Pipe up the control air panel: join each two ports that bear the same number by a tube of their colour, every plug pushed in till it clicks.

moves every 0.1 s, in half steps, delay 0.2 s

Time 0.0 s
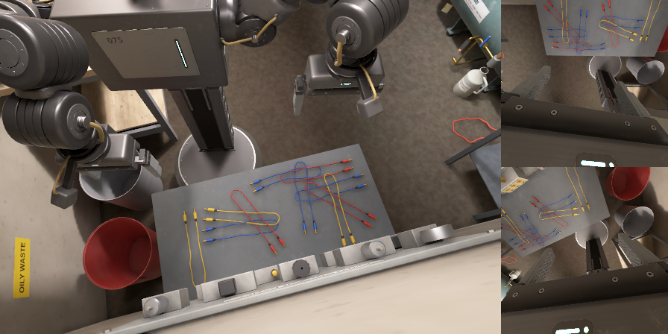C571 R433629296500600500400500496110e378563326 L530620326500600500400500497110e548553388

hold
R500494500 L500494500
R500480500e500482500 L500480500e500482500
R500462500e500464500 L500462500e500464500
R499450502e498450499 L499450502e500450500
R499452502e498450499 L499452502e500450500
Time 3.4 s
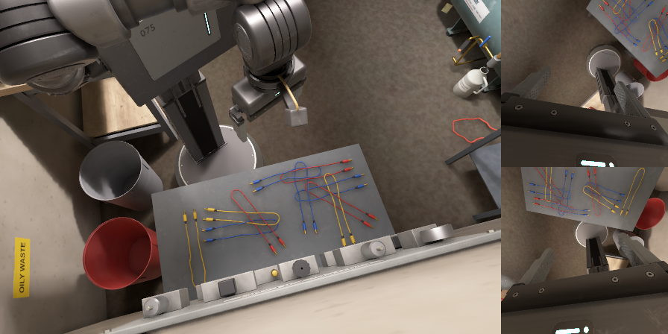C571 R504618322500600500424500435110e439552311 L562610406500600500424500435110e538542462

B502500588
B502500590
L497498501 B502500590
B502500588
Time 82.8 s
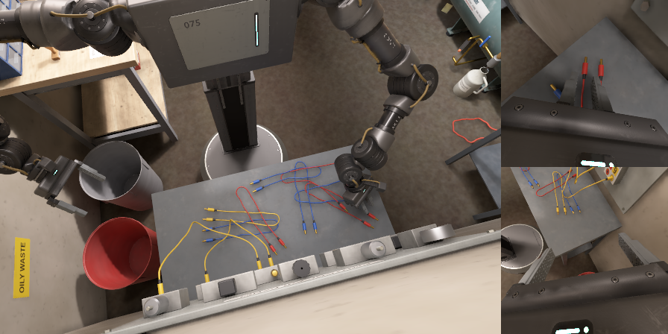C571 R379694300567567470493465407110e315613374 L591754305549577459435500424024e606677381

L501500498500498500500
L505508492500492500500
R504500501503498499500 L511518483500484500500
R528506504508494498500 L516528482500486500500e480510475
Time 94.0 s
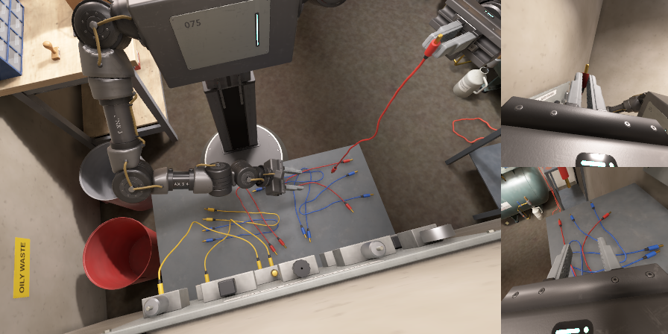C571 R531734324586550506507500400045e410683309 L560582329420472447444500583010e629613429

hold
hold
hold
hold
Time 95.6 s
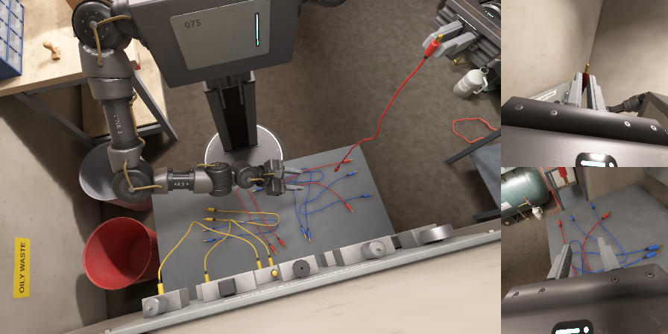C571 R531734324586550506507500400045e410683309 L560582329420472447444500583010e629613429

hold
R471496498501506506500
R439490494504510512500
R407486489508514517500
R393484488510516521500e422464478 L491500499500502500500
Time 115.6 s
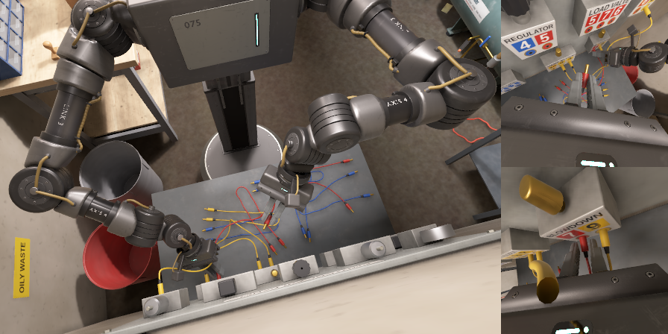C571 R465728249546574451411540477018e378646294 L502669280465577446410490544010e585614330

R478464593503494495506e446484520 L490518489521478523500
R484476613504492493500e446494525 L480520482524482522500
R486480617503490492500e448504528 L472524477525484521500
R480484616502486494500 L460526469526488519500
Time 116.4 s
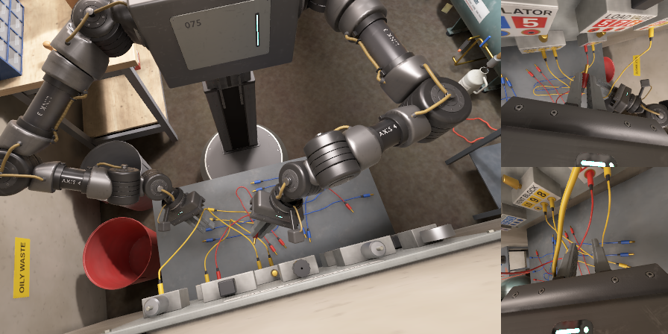C571 R457717284556572458417545467024e359643303 L493678272455581461411458515010e580623326

R389478521480462516500 L437514476506468513500
R385478504477460516500 L441512481501464510500
R384478499476460518500 L447508480496464509500
R385476497474458519500 L455506473496466507500
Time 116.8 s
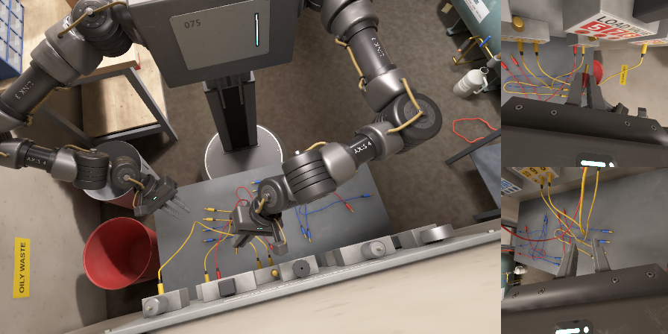C571 R440713292558573464422535447024e340637317 L482681267453579461414449499010e569629322

R385472501470456516500 L469506468497472505500e450524489
R386470507469454515500 L483502475498482503500e468520494
R387466512466454516540
R392462520463452517540 L501498498
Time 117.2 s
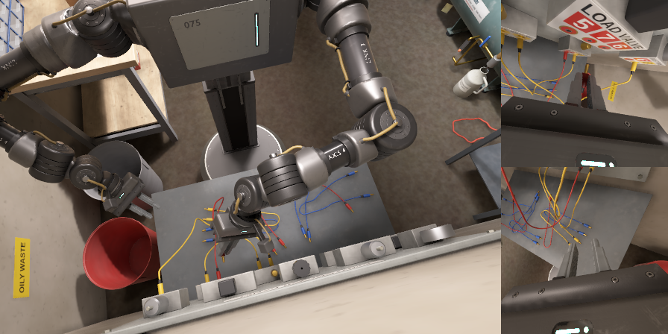C571 R415708292559574467440513421024e325628337 L473683262460576449419445480010e559632319

R394458524460450514540
R399458527459450512540e475482612
R404462526461454508540
R419468521468462505540
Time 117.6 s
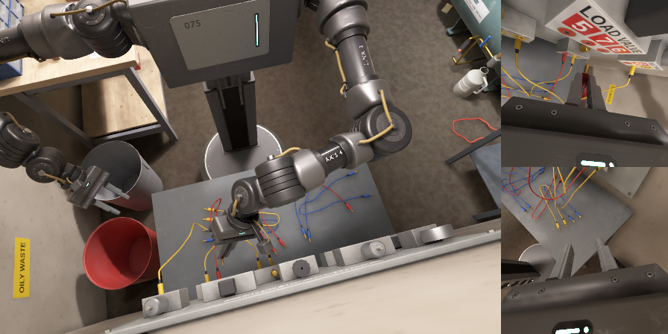C571 R397702295561572468464490407039e317622359 L473683261461576448420444479010e558634319

R437474516476470504540
R466484509486482500528
hold
hold
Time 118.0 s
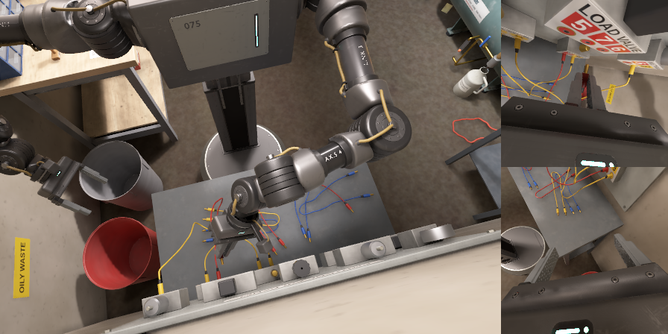C571 R381695300566568470490468406096e315619375 L472683261461576448420444479010e558634319

hold
hold
hold
hold
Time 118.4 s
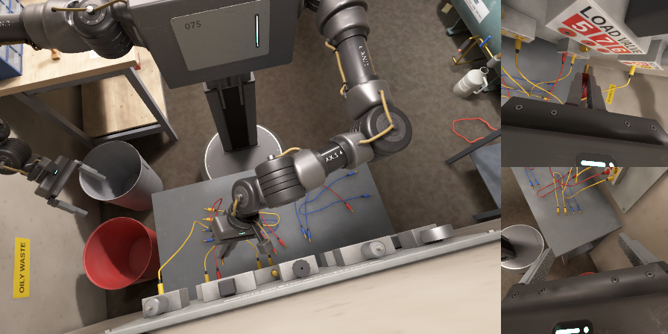C571 R379694300568567470493466406110e315619376 L473683261461576448420444479010e558634319

hold
L515496488500502500500e507510504
Re500504500 L528492475e508514505
L530494469502502501500e508514505
L519500471e502504501
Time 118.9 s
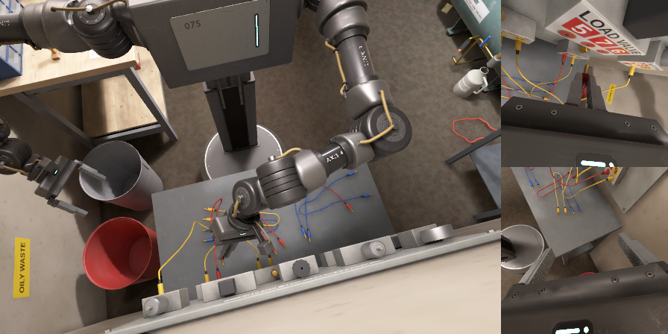C571 R379694300568567470493466406110e315619376 L474682260460576448420444480010e558635319

L507500478
L504498483
L503498485
L505500484498498499500
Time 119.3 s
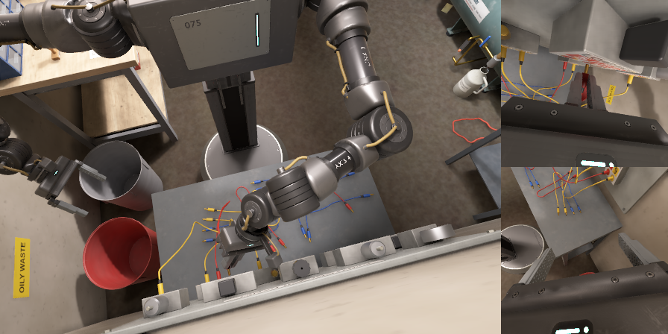C571 R379694300568567470493466406110e315619377 L477682255459576449420444480010e559636320

L508500481
L510500473496496499500
L515502467496494499500
L516502465
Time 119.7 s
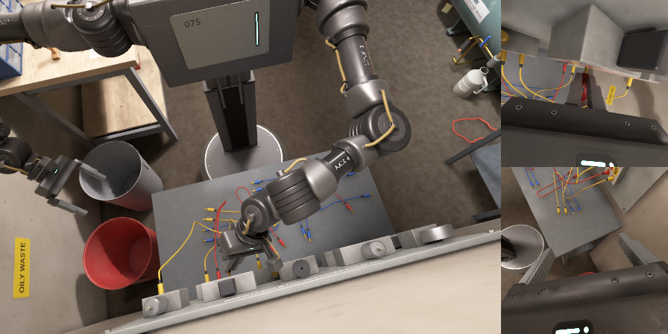C571 R379694301568567470493466406110e315619377 L478682253460576449419444480010e558636319

L519502460494492498500
L519504455
L521504454
L518506457494492498500
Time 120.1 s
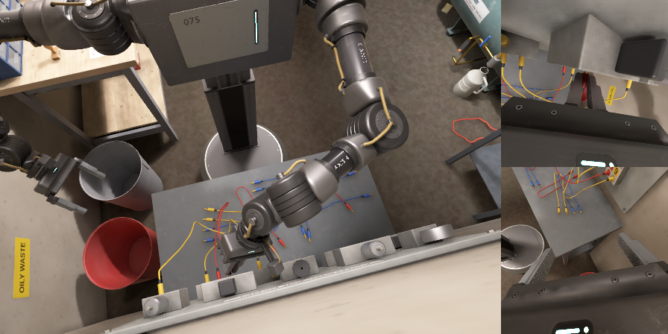C571 R379694302568567470492465407110e315619377 L478682252460576449419444480010e557635319

L519504460
L520504458491490499500
R503504488
L518504462
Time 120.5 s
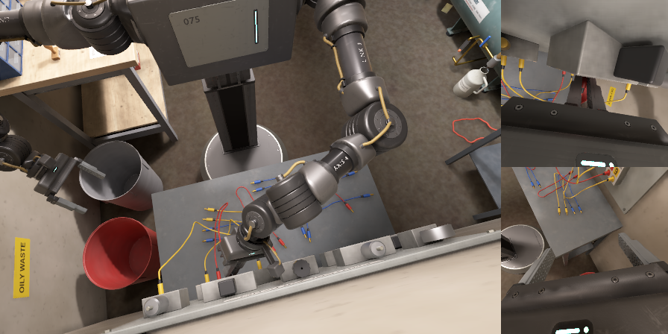C571 R379694302568567470493465407110e315619377 L478682251460576449419445479010e556635319

L513502473496494499500
L506502487497498501500
L502500497499500502500
L498500503500502500500
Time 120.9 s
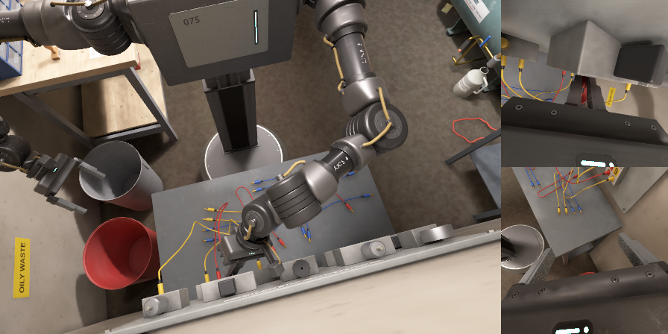C571 R379694302568567470493465406110e315619377 L478682251461576449419444479010e557636319

hold
L499500504500502500500
L498500503
R499500502
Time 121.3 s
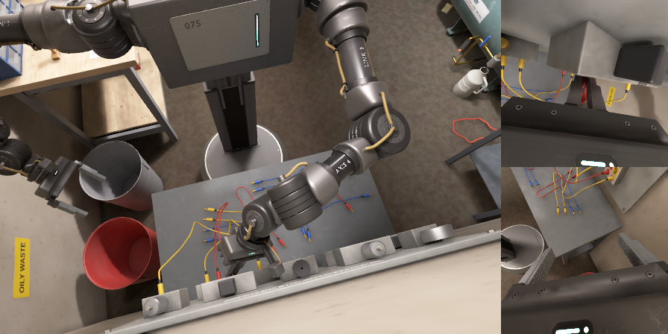C571 R379694300568567470493466406110e315619376 L478682251460576449419444480010e557636319

hold
L497500505502502501510
L497500505502502501508
hold
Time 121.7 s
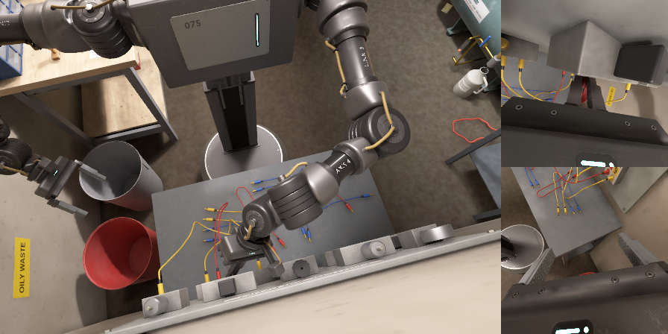C571 R379694300568567470493466406110e315619377 L478682251460576449419444480010e557636319

L501498503500500500500
L508488510
R503498499 L520470525500504500500
L528466552499518497500e550478511
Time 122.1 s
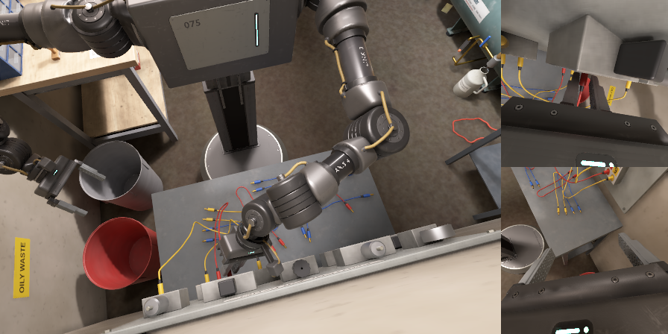C571 R379694301568567470493466406110e315619377 L478682251460576450419444480018e557636319

L535484582502542494500
L533506603501560491509
L533518607501570491500
L530522605499572490500
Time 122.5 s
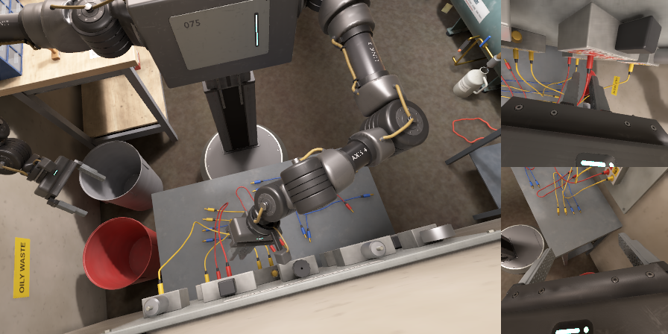C571 R379694300568567470493466406110e315619377 L483677262454577457416446494018e566633321

L528524604498572492500
L528528604497574491500
L530532601497572491500e537498520
L534538594494572491500
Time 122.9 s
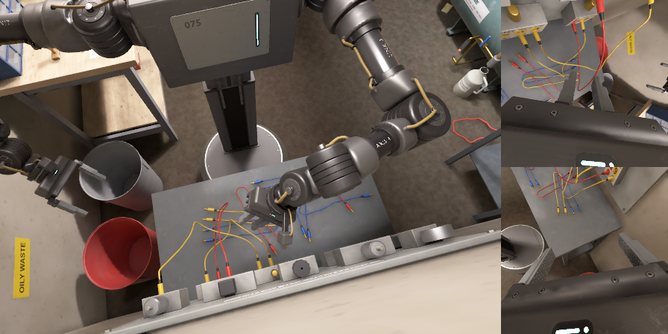C571 R379694300568567470493466406110e315619377 L489681282444580479419452533027e578635327

L542544587491572492500
R500500500 L546550580490572493500
L552554574490570493500
L555560569489568495500e525494516
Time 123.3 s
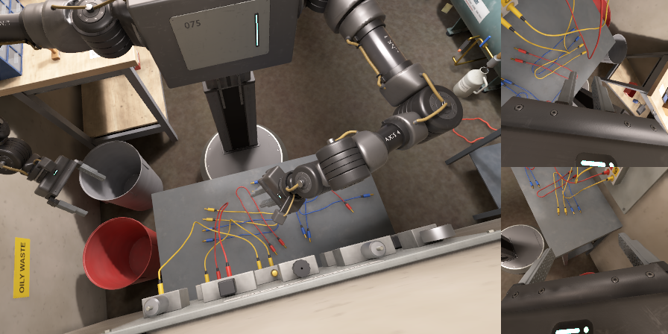C571 R379694301568567470493466406110e315620377 L495688297444583499437458565027e585636331

L560564563486568496500e527484517
L564568559484570499500e523490515
L568572556483570501500
L571576549483568504500
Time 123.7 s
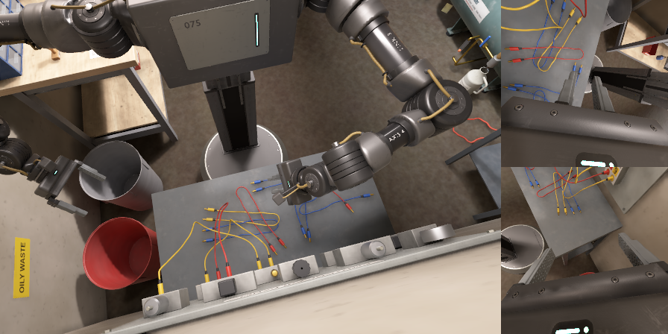C571 R379694300568567470493466406110e315619377 L505699310450585516472466590027e590635334

L575580546484568506500
L578584541484568506500
L579584540485568509500
L579582537486570510500
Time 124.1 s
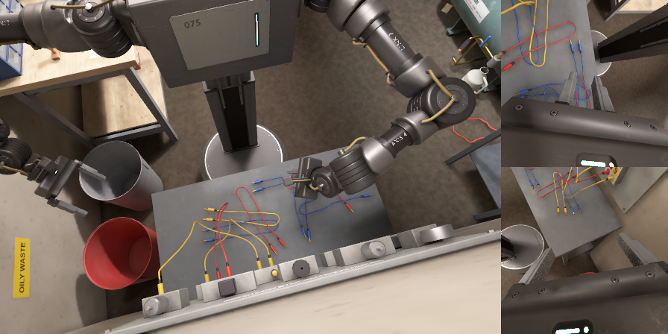C571 R379694300568567470493466406110e315619377 L521715321459587529521478595027e594638338

L577580536488570511500
L574576534490570512500e494510498
L569570533493570515500
L568562532496570514500
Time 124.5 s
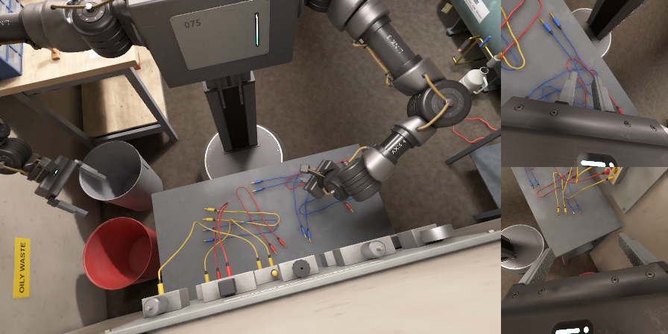C571 R379694300568567470493466406110e315619377 L536731328469587538562489577027e596642340

L563556531497570512500
L559550531501570510500
L557544530503572509500
L552536529505572508500
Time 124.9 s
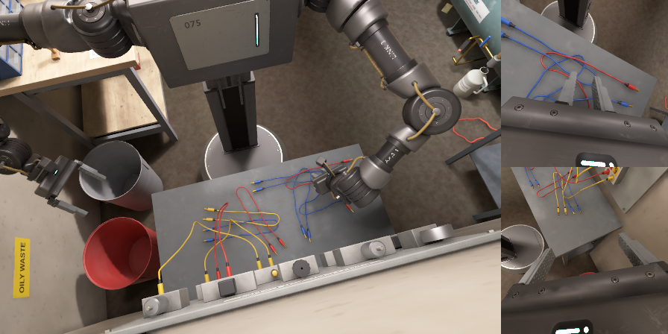C571 R379694300568567470493466406110e315619377 L548743334481586548591497542027e593644338

L548530529506572506500
L542522527506572502500
L539514525507572500500
L537508524508572498500
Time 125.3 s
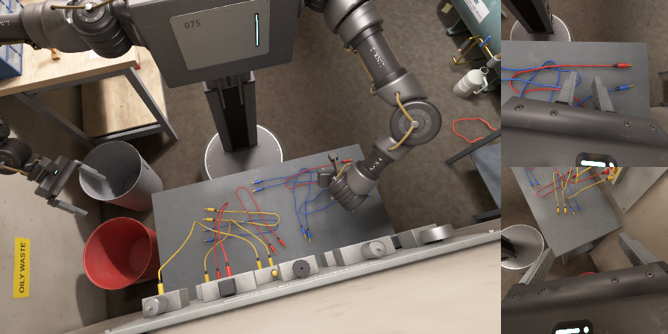C571 R379694300568567470493466406110e315619377 L558750339501583556600501496027e585646333

L534506525508572495500
L532504523506570494500
L533504526504572493500
L536508526504568493500
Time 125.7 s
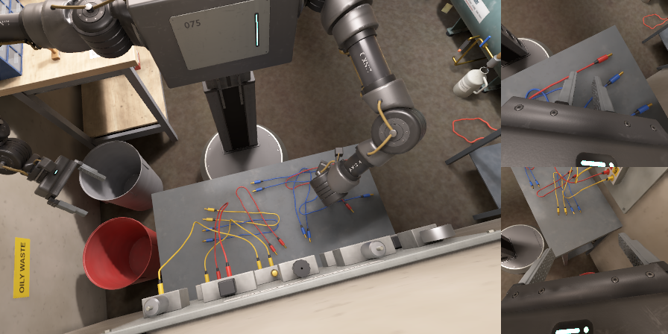C571 R379694300568567470493466406110e315619377 L565752344529580553587501451027e576647328

L536514528504562493500
L531514522503546495500
L517510514502526497500
hold
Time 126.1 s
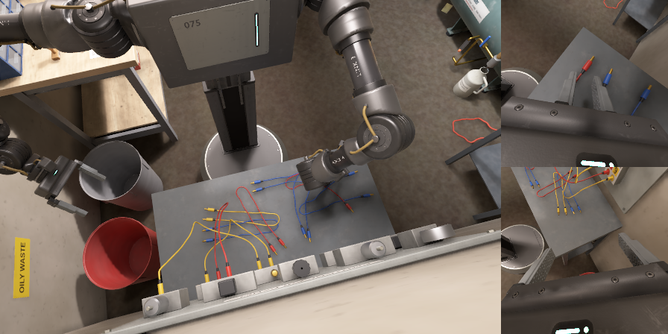C571 R379694300568567470493466406110e315619377 L572753349552577537558500419027e569649326

hold
hold
L507508504500510500500
L514518511500520500500
L521528516500520500500
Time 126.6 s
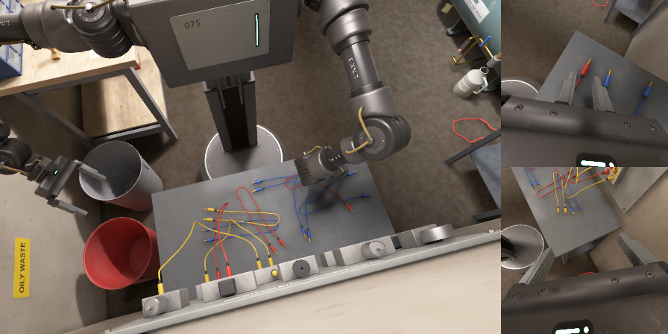C571 R379694300568567470493466406110e315619377 L573754350555576534552500415027e567651326

L522530514
L522530510
L521526509
L515518507e517514514
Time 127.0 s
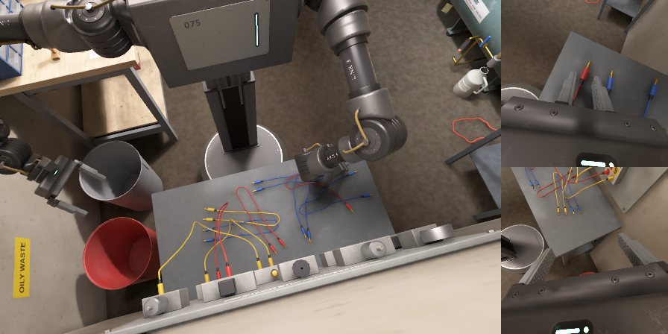C571 R379694300568567470493466406110e315619377 L576758352558576528543500410027e567654327

L509510504499500502473e517514514
L503506502
L502502501500500500500
hold
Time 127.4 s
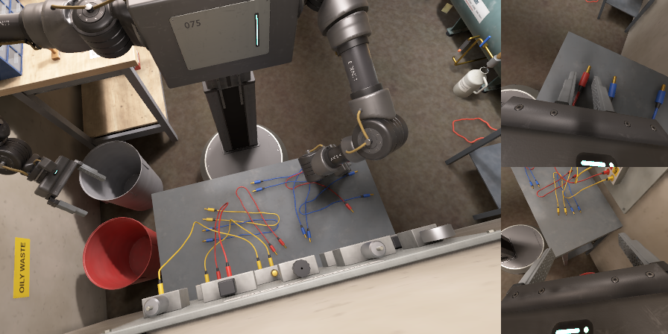C571 R379694300568567470493466406110e315619377 L579762353558577528543500410027e570658330

hold
hold
L499496502
L497474505500498500500
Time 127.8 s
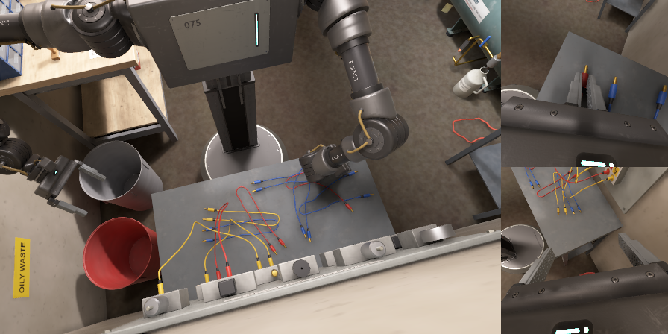C571 R379694300568567470493466406110e315619377 L579763353558577528543500410010e570658330

R504500501 L489446510498492499500
R527510506503498499500 L465426513495474492500
R555522512505498496500 L442418512494454487500e480450473
R581532515507498493500 L422416509494440484500e462440463
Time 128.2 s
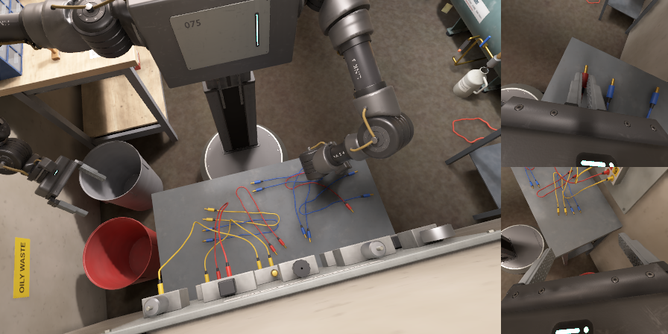C571 R380694300568567470493466406110e315619377 L578756354557577529546499411010e571655330

R596538517508498491460 L417416506493434481500e454430461
R607542519509498489460 L415418507496432481500e463436469
R609542523509498489460 L417420506499432480500e469434475
R611542524509500489460 L421424504502432482500e488442485
